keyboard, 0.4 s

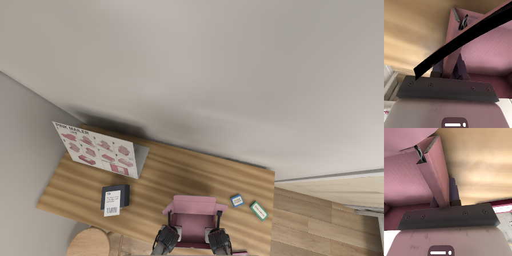R 109 957 -197, 0 100 0, 100 0 -5, 9. L -96 949 -186, 1 100 0, 100 -1 -5, 20. Base. Head 0 69. Camera 977, 0 93 36, 100 0 0

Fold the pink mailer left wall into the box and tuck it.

R> x1 L> a4 r2 x11
